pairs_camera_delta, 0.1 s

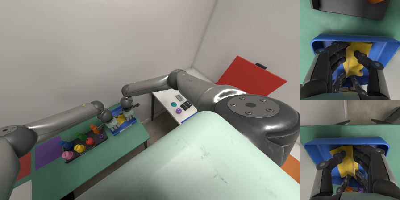R -177 125 860, -15 48 86, 58 75 -32, 18, tips 0 -19 145, 23 17 147, 0 17 147, -23 17 147. L -270 186 821, -5 44 90, -59 -74 32, 19, tips 0 19 145, 23 -17 147, 0 -17 146, -23 -17 147. Base. Camera 807, 0 -57 -82

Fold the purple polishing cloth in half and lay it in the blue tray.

R: position x=+2 y=+0 z=-6 rotation rx=-0.2 ry=+0.3 rz=+0.0 thumb thumb_x=+0 thumb_y=+0 thumb_z=+0 index index_x=+0 index_y=+0 index_z=+0 middle middle_x=+0 middle_y=+0 middle_z=+0 ring ring_x=+0 ring_y=+0 ring_z=+0 | L: position x=+3 y=-1 z=-6 rotation rx=-0.2 ry=+0.1 rz=-0.1 grip=-1 thumb thumb_x=+0 thumb_y=+0 thumb_z=+0 index index_x=+0 index_y=+0 index_z=+0 middle middle_x=+0 middle_y=+0 middle_z=+1 ring ring_x=+0 ring_y=+0 ring_z=+0 | base forward=+0 left=+0 turn_left=+0.0
